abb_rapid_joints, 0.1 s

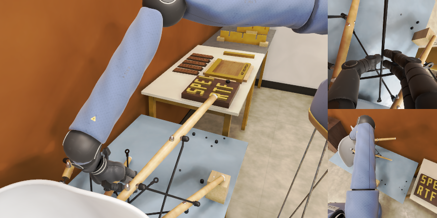R joints 98 -1 -144 70 -69 38 -25, 775 -111 183, -38 -32 -87, -93 10 36, 1, tips 0 -13 176, 15 10 178, -15 11 178. Torso joints 749. Base. Camera 681 533 889, -5 -86 -51, -100 6 0
MoveAbsJ [97.6,-0.6,-143.7,70.2,-69.2,38.2,-25.1], vmax, fine, tool0;
g_MoveTo 0.7;
Set_thumb [0.0,-12.8,176.0];
Set_index [15.2,10.3,177.6];
Set_middle [-15.2,10.7,177.9];
Set_torso [749.2];
Set_base [0.0,0.0,0.0];

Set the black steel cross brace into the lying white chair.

MoveAbsJ [97.7,0.9,-142.0,70.3,-70.5,37.3,-28.3], vmax, fine, tool0;
g_MoveTo 0.0;
Set_thumb [0.0,4.8,167.3];
Set_index [15.2,-4.3,171.7];
Set_middle [-15.2,-4.2,170.9];
Set_torso [745.3];
